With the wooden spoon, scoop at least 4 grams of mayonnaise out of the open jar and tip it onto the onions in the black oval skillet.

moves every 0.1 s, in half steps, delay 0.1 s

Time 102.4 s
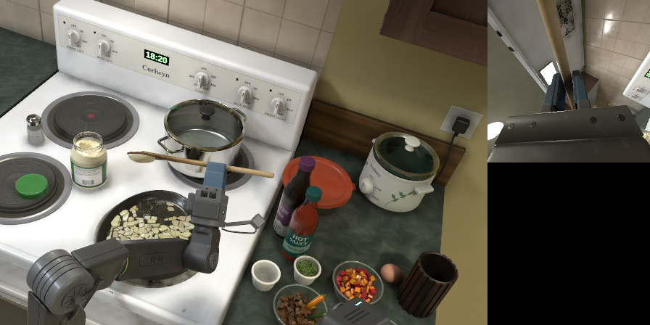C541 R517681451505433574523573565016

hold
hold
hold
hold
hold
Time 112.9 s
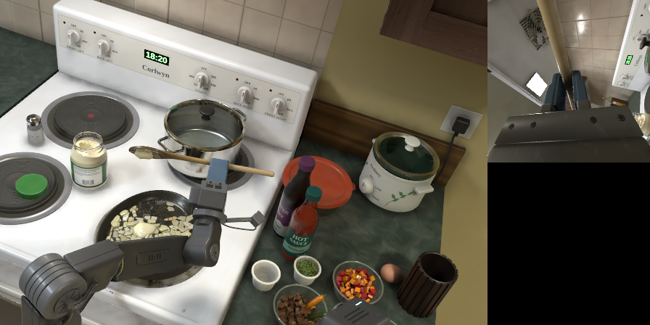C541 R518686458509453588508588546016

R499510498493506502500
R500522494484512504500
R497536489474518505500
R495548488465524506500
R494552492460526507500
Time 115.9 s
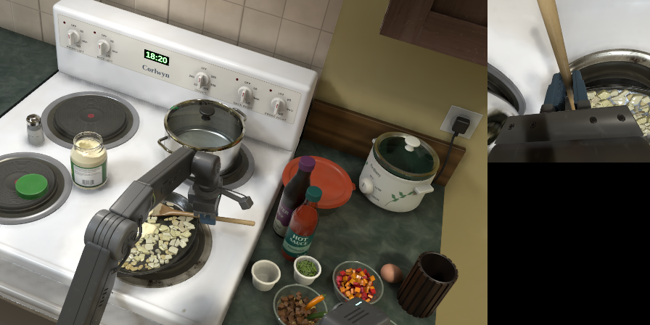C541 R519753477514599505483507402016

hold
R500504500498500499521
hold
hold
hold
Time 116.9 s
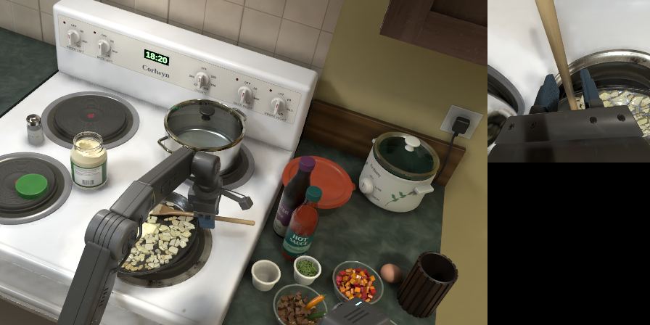C541 R519754477514599504483507402037

R500494500
R498486499502500501516
R497470497
R493454494500500500534
R491440489
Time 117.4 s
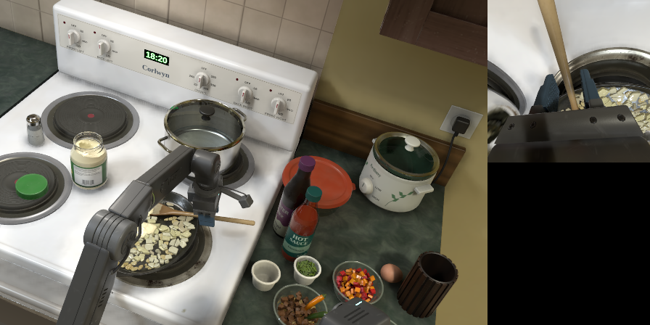C541 R519749477514599505483507402040

R490430483500500500540
R492424479500500500536
R490426478500500500532
R490440483
R495456488
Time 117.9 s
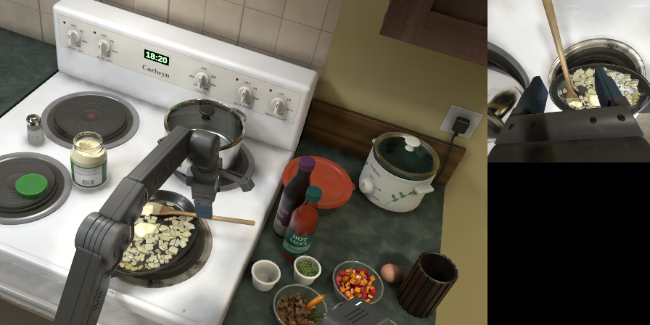C541 R516731472514599505483508402085

R498476493
hold
hold
hold
hold
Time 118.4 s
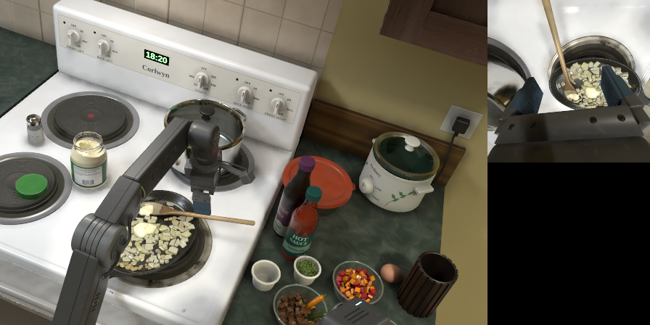C541 R516726471514599505483507402094

hold
hold
hold
hold
hold
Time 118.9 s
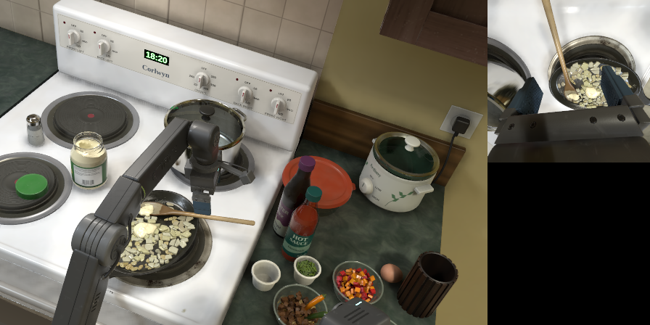C541 R516726471514599505483507402094

hold
hold
hold
hold
hold
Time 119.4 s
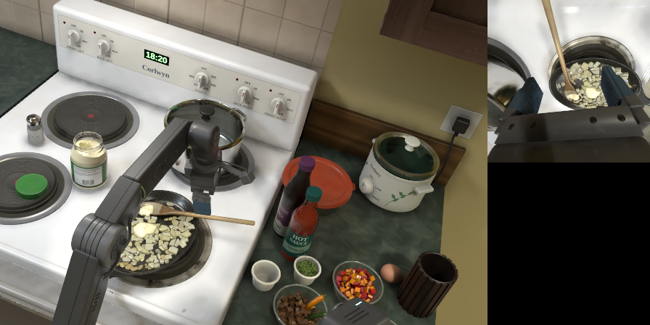C541 R516726471514599505483507402094

hold
hold
hold
hold
hold
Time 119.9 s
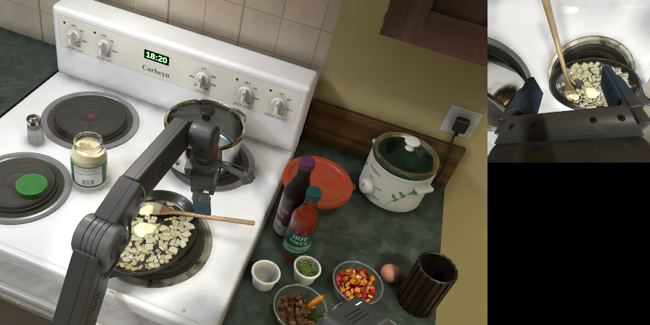C541 R516726471514599505483507402094

done
